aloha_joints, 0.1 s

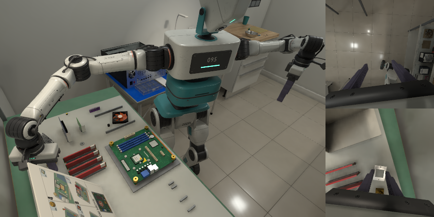R joints 103 94 -113 63 -86 80 -20, 295 -724 25, 1 -1 -100, -20 -98 0, 43. L joints 121 87 -96 128 107 -108 -110, 300 368 199, 0 0 -100, 45 -89 0, 90. Torso joints 367. Base. Camera 798 -516 703, -71 33 -63, 37 93 7
[2.112, 1.521, -1.681, 2.239, 1.865, -1.888, -1.915, 0.70, 1.795, 1.634, -1.980, 1.091, -1.497, 1.389, -0.346, 0.34, 0.367, 0.000, 0.000, 0.000]

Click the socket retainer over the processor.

[2.112, 1.521, -1.681, 2.238, 1.865, -1.888, -1.915, 0.70, 1.794, 1.634, -1.980, 1.091, -1.497, 1.389, -0.346, 0.03, 0.367, 0.000, 0.000, 0.000]
